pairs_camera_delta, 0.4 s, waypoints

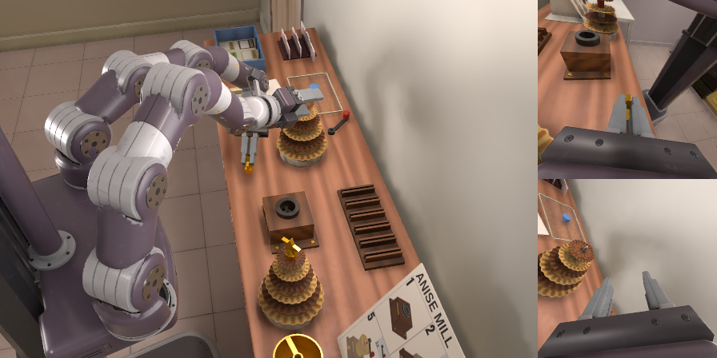R 98 -182 1216, 75 -22 63, 47 -49 -73, 52. L -56 -51 1378, -7 97 -23, -99 -5 9, 11. Base. Camera 1035, -3 -68 -73

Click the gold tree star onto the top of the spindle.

R: position x=+0 y=+0 z=+0 | L: position x=+16 y=-91 z=-83 rotation rx=-0.5 ry=-17.0 rz=-18.5 grip=-11 | base forward=+0 left=+0 turn_left=+0.0
